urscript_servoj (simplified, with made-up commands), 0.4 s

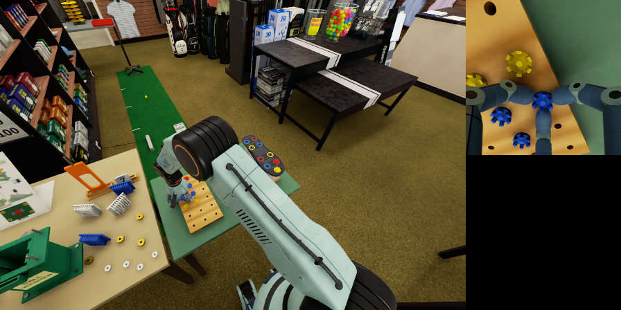R joints -28 54 83 -5 37 -13, 487 279 17, -1 0 -100, 71 71 0, 21, tips 0 -20 133, 16 9 133, -15 9 133. Torso joints 285. Base. Camera 45 184 773, 62 -22 -76, -34 -94 0
servoj([-0.4919, 0.9456, 1.4413, -0.0948, 0.6508, -0.2183])
rq_move(217)
set_thumb([0.000, -0.020, 0.133])
set_index([0.016, 0.009, 0.133])
set_middle([-0.015, 0.009, 0.133])
set_torso([0.285])
set_base([0.000, 0.000, 0.0000])

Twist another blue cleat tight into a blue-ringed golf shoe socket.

servoj([-0.4918, 0.9488, 1.4398, -0.0954, 0.6512, -0.2175])
rq_move(248)
set_thumb([0.000, -0.010, 0.128])
set_index([0.005, 0.003, 0.125])
set_middle([-0.005, 0.003, 0.125])
